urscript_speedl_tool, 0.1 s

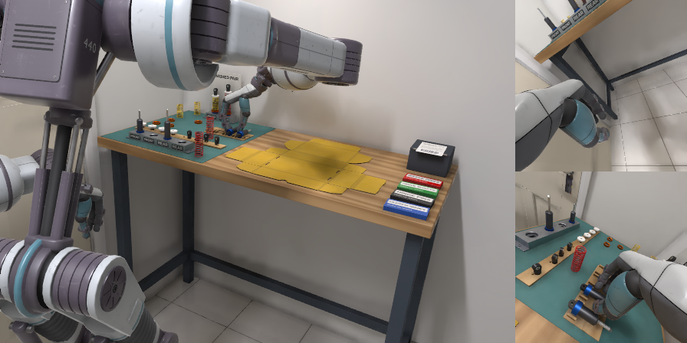R -60 452 1591, -4 99 -13, -93 1 38, 24, tips 22 36 154, 34 80 154, 9 81 154. L -442 645 1131, 0 100 0, -19 0 -98, 20, tips 22 -38 153, 30 -78 154, 6 -78 154. Base. Camera 1333, 2 36 93, 100 -6 0

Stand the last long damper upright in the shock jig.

speedl(in_tool([-0.012, 0.006, 0.027, 0.00, 0.00, 0.00]), a=5) # right
rq_move(203) # right
set_thumb([0.000, 0.000, 0.000]) # right
set_index([0.000, 0.000, 0.000]) # right
set_middle([0.000, 0.000, 0.000]) # right
speedl(in_tool([0.000, 0.000, 0.000, 0.00, 0.00, 0.00]), a=5) # left
rq_move(212) # left
set_thumb([0.000, 0.000, 0.000]) # left
set_index([0.000, 0.000, 0.000]) # left
set_middle([0.000, 0.000, 0.000]) # left
set_base([0.000, 0.000, 0.00])
